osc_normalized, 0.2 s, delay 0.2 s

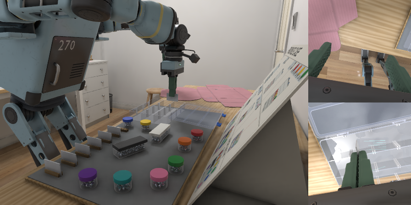R 537 -29 92, -1 0 -100, -14 -99 0, 1. L 472 206 170, 6 -1 -100, -15 -99 0, 90. Base. Camera 698 -790 265, -28 92 -26, 96 29 0

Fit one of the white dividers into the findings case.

[0.005, 0.010, -0.005, 0.000, 0.000, 0.000, 1.00, 0.000, 0.000, 0.000, 0.000, 0.000, 0.000, -0.64, 0.000, 0.000, 0.000]
